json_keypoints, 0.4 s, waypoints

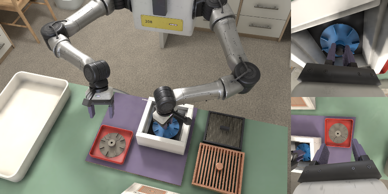R 637 -97 189, 48 12 -87, 23 -97 0, 66. L 550 133 70, 0 0 -100, 90 -43 0, 22. Base. Camera 1107 296 1062, -54 -23 -81, -29 95 -8
{"right": {"points": [578.5, -110.9, 292.7, 626.8, -55.2, 188.7, 646.3, -138.8, 188.5]}, "left": {"points": [550.2, 133.4, 189.8, 569.2, 124.0, 69.8, 531.0, 142.5, 69.8]}, "base": [0.0, 0.0, 0.000]}

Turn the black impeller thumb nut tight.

{"left": {"points": [550.2, 133.4, 189.9, 555.3, 124.9, 69.9, 544.8, 141.9, 69.9]}, "base": [0.1, 0.1, 0.000]}
